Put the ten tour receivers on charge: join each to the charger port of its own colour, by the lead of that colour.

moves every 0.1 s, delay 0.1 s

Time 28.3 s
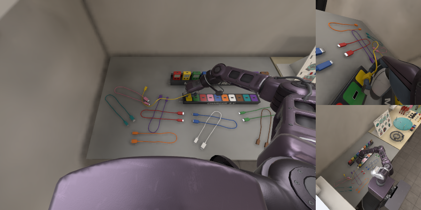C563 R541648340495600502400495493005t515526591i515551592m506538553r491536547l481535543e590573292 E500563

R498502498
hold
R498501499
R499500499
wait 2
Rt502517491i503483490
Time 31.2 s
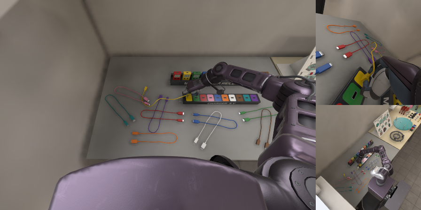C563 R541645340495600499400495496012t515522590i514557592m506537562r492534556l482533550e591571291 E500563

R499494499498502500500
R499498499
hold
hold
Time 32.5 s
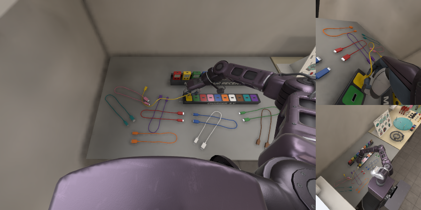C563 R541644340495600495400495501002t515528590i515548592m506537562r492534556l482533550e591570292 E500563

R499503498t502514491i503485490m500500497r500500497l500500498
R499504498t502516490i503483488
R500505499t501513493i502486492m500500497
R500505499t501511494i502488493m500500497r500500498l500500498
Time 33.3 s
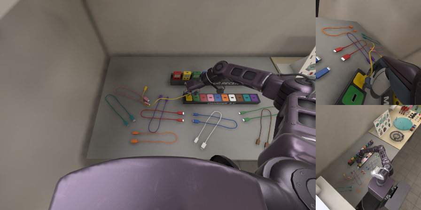C563 R541645340494600496400494501000t515531589i516546591m506537557r492534551l482533546e591570293 E500563

R500503499t501505499i501494498l500500499
R500501498t500499500i499500499m500500502r500500501l500500501
R500499499t500493503i499509501m500499506r500500503l500499503
R500498499t500491502i498511501m500499507
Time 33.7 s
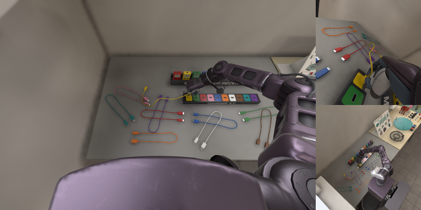C563 R541644340494600495400494501000t515531589i516546591m506537555r492534550l482534545e591570293 E500563

R500497499t500490502i498511501
R500497499t500492501i499505500r500500502l500500501
R499496499t500498500l500500501
R499495499r500500502l500500501
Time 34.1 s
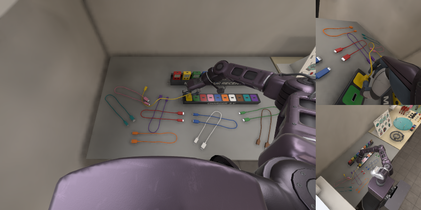C563 R541644339495600495400495501013t515521591i514557592m506536562r492534553l482533548e591570292 E500563

R498490500t500502500l500500501
R498482500l500500501
R498474497l500500501
R499468491502500500500
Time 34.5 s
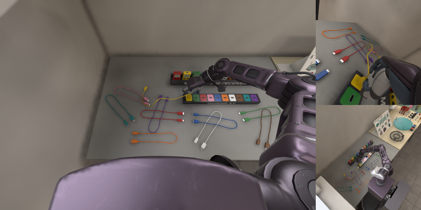C563 R541640340495600495400495501013t514522591i514558591m506536562r492534555l482533549e592568292 E500563

R499467483503500500500e519478485
R499470474504500500500
R498479475503500500500
R498490485
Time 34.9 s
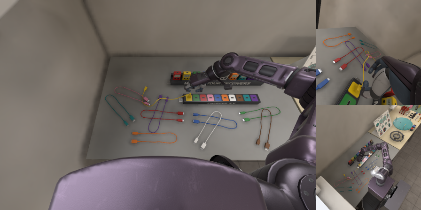C563 R541627333495600500400495500012t514522591i514558591m506536562r492534555l482533549e601559284 E500563

R499497495
hold
hold
hold
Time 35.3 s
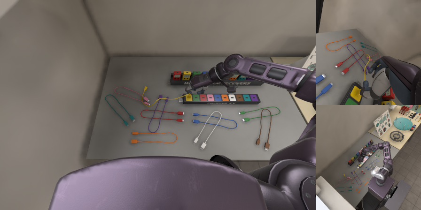C563 R541625330495600500400495500012t514522591i514558591m506536562r492534555l482533549e601558283 E500563

hold
B503497500
B513490500
B525480501
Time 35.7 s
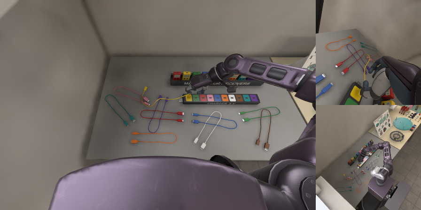C563 R541625331495600500400495500012t514522591i514558591m506536562r492534555l482533549e602558283 E500563

B534474501
B535473501
B529477500
B516487500
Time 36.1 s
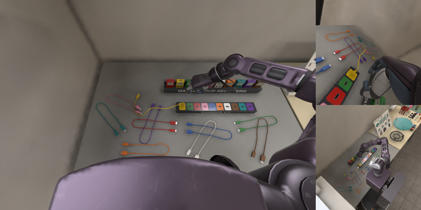C563 R541626330494600500400494500012t514522591i514558591m506536562r492534555l482533549e599558280 E500563

hold
hold
hold
hold
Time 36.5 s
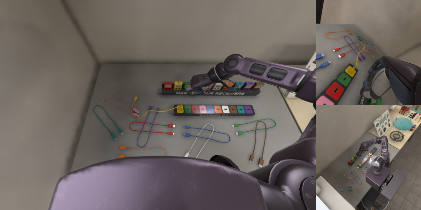C563 R540625330495600500400495500012t514522591i514558591m506536562r492534555l482533549e602558284 E500563

hold
hold
hold
hold
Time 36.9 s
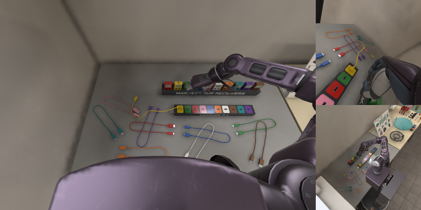C563 R541625330495600500400495500012t514522591i514558591m506536562r492534555l482533549e601558283 E500563

R514499489500492500500t500498500i500502500
R530499479500483500500
R542502471500472499500
R544505468500463499500
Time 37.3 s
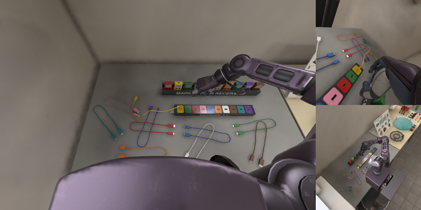C563 R548625325495600499401495486015t514520591i514559591m506536562r492534555l482533549e604558280 E500563

R543507468500458499500e503499495
R540508470500456499500e500493502
R538509473500457499500e498486507
R537510473500457499500e496479511
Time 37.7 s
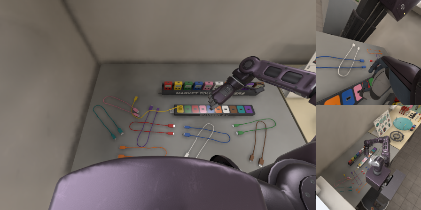C563 R565628313496600498424496435015t514520591i514559591m506536562r492534555l482533549e605557277 E500563

R537512473500456499500e495477512
R538514473500456498500e496480509
R541517471500456498500e500488501
R543519469501458499500e505497492
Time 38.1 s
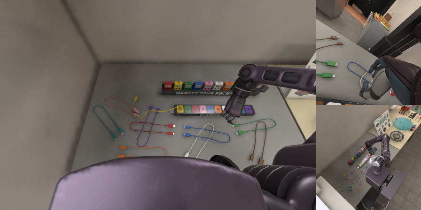C563 R580634303499600497472497404015t514520591i514559591m506536562r492534555l482533549e604550281 E500563

R542524470501464499500e508503486
R537527473500474499500e507509487
R525526482500485499500e503513493
R512521491
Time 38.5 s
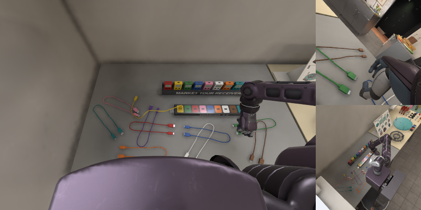C563 R596643292500600497515497401015t514520591i514559591m506536562r492534555l482533549e606550277 E500563

R503512497
hold
hold
hold
R506508501
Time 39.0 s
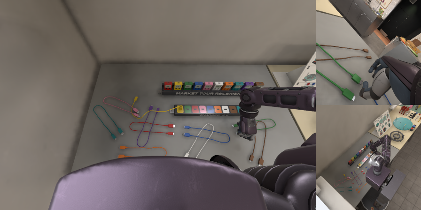C563 R598648290501600498518498402015t514520591i514559591m506536562r492534555l482533549e606554276 E500563

R511515502500499500500
R509518502e496513505
R503514501e497513503
R500511500
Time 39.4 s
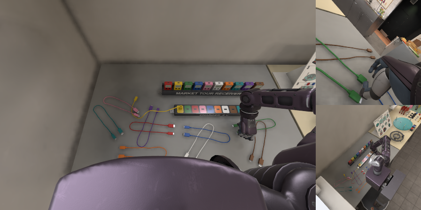C563 R601653291500600497519497402015t514520591i514559591m506536562r492534555l482533549e605558278 E500563

R499509500
R499507500
hold
R499501499
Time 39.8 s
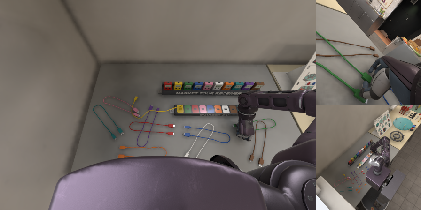C563 R601657291500600498519497402015t514520591i514559591m506536562r492534555l482533549e604559279 E500563

hold
Rt499499500
R499501500
hold
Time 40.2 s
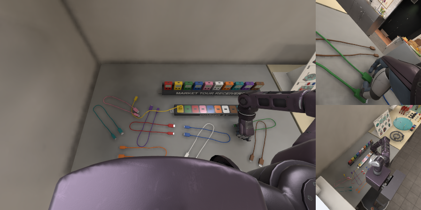C563 R601657291500600498519498402015t514520590i514559591m506536562r492534555l482533549e604559279 E500563

Rt500502500i500498500
Rt500505500i500495500
hold
Ri500495500
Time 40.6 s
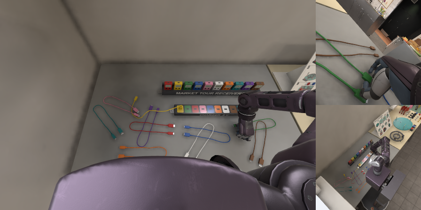C563 R601657291500600498519498402013t514521590i514558591m506536562r492534555l482533549e604559279 E500563

Ri500495500
Ri501495500
Rt500497500i501495500
Rt500499500i500499499
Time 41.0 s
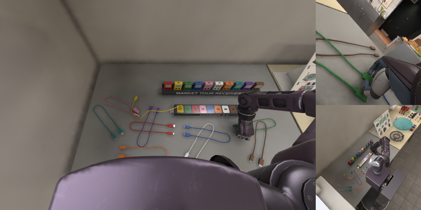C563 R601657291500600498519498402007t514524590i515552592m506536562r492534555l482533549e604560279 E500563

Rt500503499i500498498m500500499r500500499l500500499
Rt501507498i501496498m500500497r500500497l500500498
Rt501507498i501496498l501500498
R499497499t501507498i501494498m500500497l501501498
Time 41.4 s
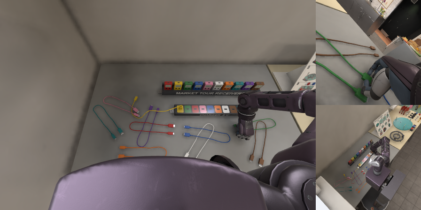C563 R601657291500600498519498402006t514524590i515550591m506536561r492534554l482533549e604560279 E500563

R499493499m500500497r500500498l501501498
R500487500i501493497r500500498
R499482500t501507497m500500497r500500498l500500498
R499476500
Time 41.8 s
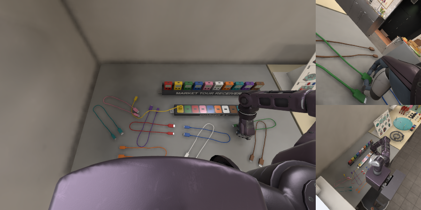C563 R601654291501600498519498402006t514525591i515550592m506536557r492534551l483534546e605557277 E500563

R499472499m500500497r500500498l500500498
R499478499
R499489499
R499497500m500501499r500501499l500501499
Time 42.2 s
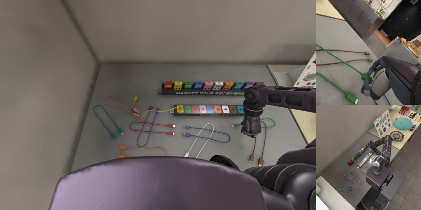C563 R601645291500600498519498402006t515525590i515550592m506536554r492534549l482534544e608554273 E500563

hold
hold
R487492505499504500500t501509496i502492496r499501499e497494507
R473485510499510501500t501510495i502490495m500501500e494490514
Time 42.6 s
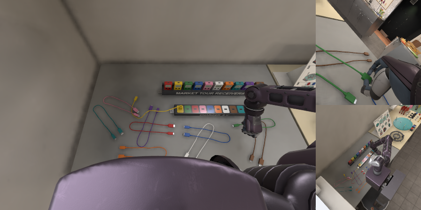C563 R601644291500600498519498402006t515525590i515550592m506537553r492534548l482535543e608553273 E500563

R460481517500519503500t501511495e493490515
R454483519500527504500r500501499e493495513
R454485521500532505500i501489494e494499511
R456487521500534506500e496500507
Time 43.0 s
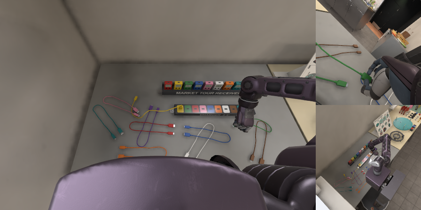C563 R588638297497600498496498400006t515525590i516550592m506538553r491535547l482535543e606550278 E500563

R458488522501535506500
R461488523502535505500
R463488524503535505500
R464488524503535505500
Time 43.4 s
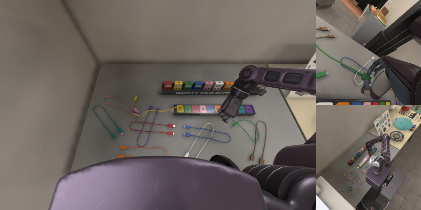C563 R571633306490599502452497412006t515525591i516550592m506538553r492536547l482535543e604549280 E500563

R465488524503535505500e505507490
R465489525504535504500e506509488
R463491526505535504500e503505494
R461496527505535503500
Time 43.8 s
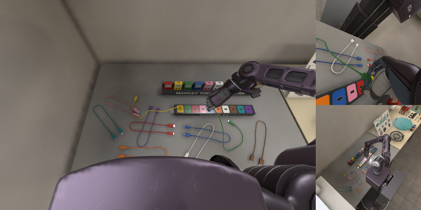C563 R555629317488598513414496449006t515525591i516550592m506538553r492536547l482535543e606552277 E500563

R461508527505534503500
R463522526505532502500
R471534520505524501500
R479539514504515501500
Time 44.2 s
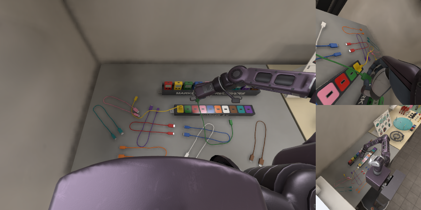C563 R543632327492597522401496486006t514525591i516550592m506538553r492536547l482535543e603553281 E500563

R488534507502507501500
R495525503501503500500e492515507
R499513500
hold
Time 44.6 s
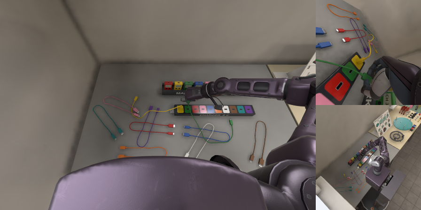C563 R537645331495597525400495499006t514525591i516550592m506538553r492536547l482535543e598561287 E500563

hold
hold
R499504499t502509496i501491496
R499509498t502508497i500493497
R499510498t502507497
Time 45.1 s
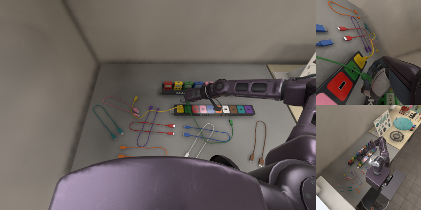C563 R537646331495597526400495499006t515525591i516550592m506538553r492536547l482535543e598561287 E500563

R499507499t501506498i500494497
R499506501i501495497
R499506501t501505498i501495497
R499507500t501504498r500500501
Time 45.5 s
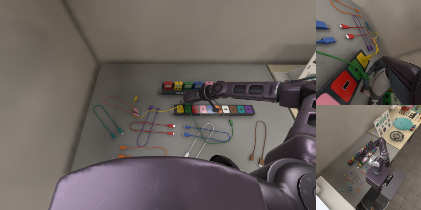C563 R537650331495596526400495499006t515525590i515550592m506538553r492536547l482535543e597565287 E500563

R499508499m500499501
R499507498l500500501
R499504498t500504499i500495498r500500501
R499502497m500500501l500499501
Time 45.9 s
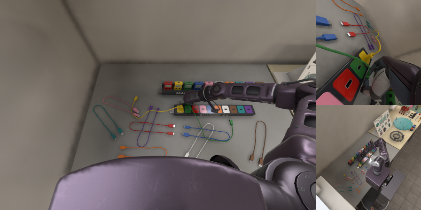C563 R537652331495597526400495499006t515525590i515551592m506537554r492536548l482535543e597566287 E500563

R499502497
hold
Rr500500501
R499500497
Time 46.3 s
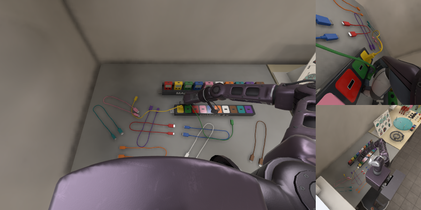C563 R537653331495597526400495499006t514525590i515551592m506537555r492536548l482534544e596567287 E500563

hold
hold
R500489499t502505498i501495497m500500501
R500478499497500500500t502508497i502492496
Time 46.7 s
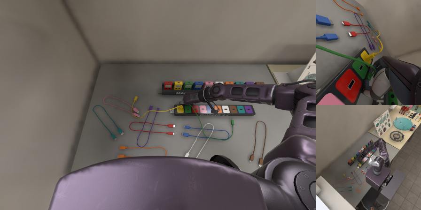C563 R537653331495597526400495499006t514525591i515551592m506537555r492536549l482534544e597567287 E500563

R499473492489500500500t502509496i502491495m500500499r500500499l500501499e503477504
R499477482480500500500t500508497i501492496r500500498e500480506
R498486472473500500500m500500498
R498495466470500500500t500509496i501491495
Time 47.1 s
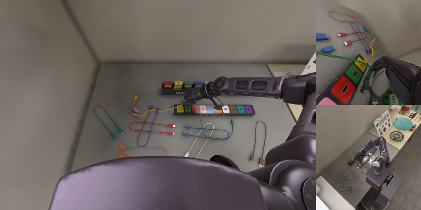C563 R537644327495599512400495500006t515525591i515550592m506537554r492536548l481535544e598560288 E500563

R499501464471500500500r500501499e498509500
R499505465475500500500m500501499e498512499
R499512476485500500500e497512500
R499517489e495513502
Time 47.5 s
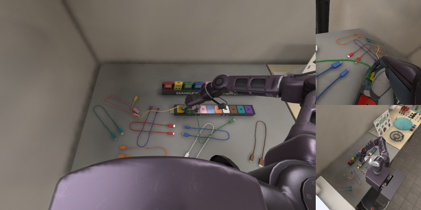C563 R537644313495596474400495502006t515525591i515550592m506537553r492536547l481535543e597561289 E500563

R499514499e495509503
R500507505503500500500
R499500507509500500500
R499496508515500499500
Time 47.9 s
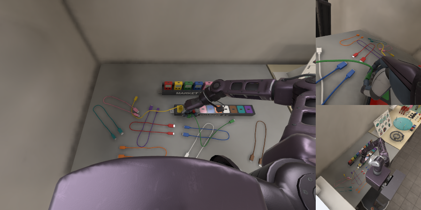C563 R537649311494595470400495502007t515525591i515550592m506538553r492536547l481535543e595565290 E500563

R499495508518500499500
R500496508519500500500
R499498506518500500500
R499499505516500500500
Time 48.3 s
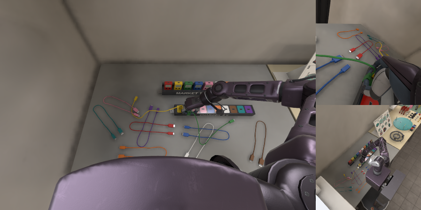C563 R537648315495600492400495501007t515525591i515550592m506538553r492536547l481535543e598562287 E500563

R499499502510500500500
hold
R499498499501500500500
R499497497
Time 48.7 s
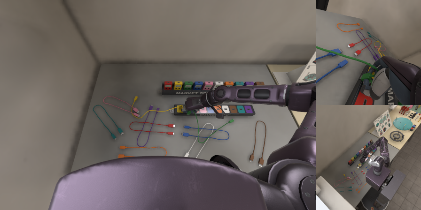C563 R537648316495600507400495500006t515525590i515550592m506538553r492536547l481535543e600561284 E500563

R499493497498500500500
R499491498497500500500
R499493499497500500500
hold
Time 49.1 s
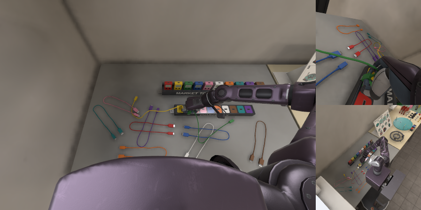C563 R537645316495600505400495500006t515525590i515550592m506538553r492536547l481535543e601560284 E500563

R499499500
Re500497501
hold
hold
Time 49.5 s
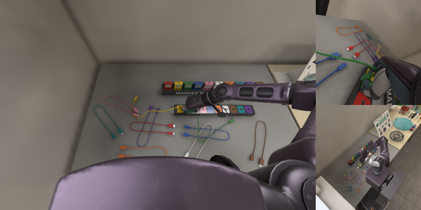C563 R537645316495600504400495501006t515525590i515550592m506538553r492536547l481535543e601559284 E500563

hold
hold
hold
R499494510498500500500t501511495i503489494
R499489520496500500500t502518491i504483490m500499501
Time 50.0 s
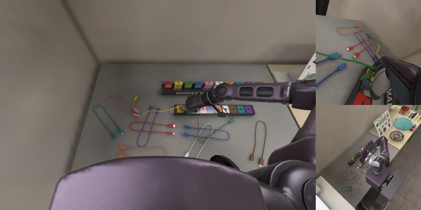C563 R537645316495600503400495501006t515525590i515550592m506538553r492536547l481535543e601559284 E500563

R499492520t502520489i503481487
R498499513i501481487
R499502505t502521488m500500499
hold
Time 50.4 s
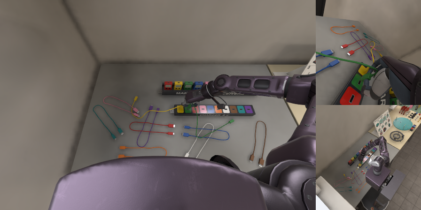C563 R537643322495600500400495501006t515525591i516550592m506537553r492536547l481535543e599560287 E500563

hold
hold
hold
hold
R499502499507501501500i504479486l500500499
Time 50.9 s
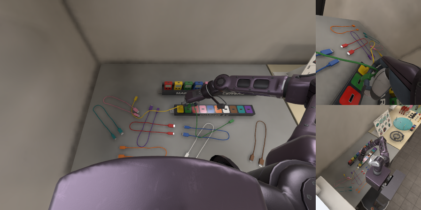C563 R537643323495600500400495501005t514526591i516550593m506537552r492536547l481535543e598560287 E500563

R500504499513502502500
R500505499511502502500
R500504499
R499504500
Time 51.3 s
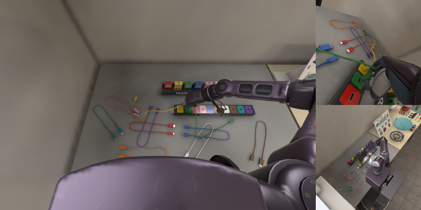C563 R537644323493599512400493502005t514526591i515550593m506537552r492536547l481535542e600561284 E500563

R499504500t504522487i505479484
R499503500
R499502499
R500502500500498500500
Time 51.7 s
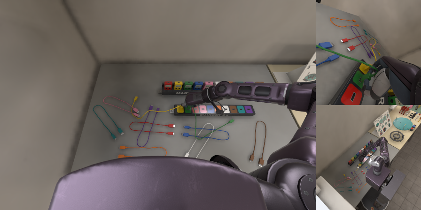C563 R537646323493599513400492502005t514526591i515550593m506537552r492536547l481535542e600562284 E500563

R500502501500497500500
R501501499500499500500
R500501497500502500500
R499501497500505500500e500497501
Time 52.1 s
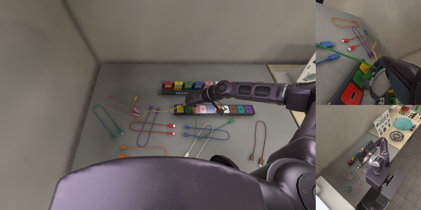C563 R538646323492599513400492500005t515526591i515550593m506537552r492536547l481535542e600563284 E500563

R497502498500505500500
R497502500500501499500
R497502501499498499500
R499502501499497500500
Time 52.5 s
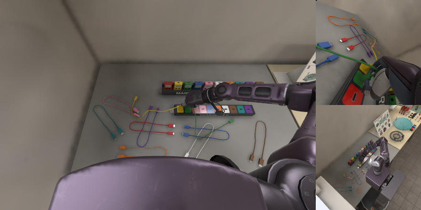C563 R537646323492599513400492505005t514526591i515550593m506537552r492536547l481535542e600562284 E500563

R500502501
R500503499
hold
R499503498
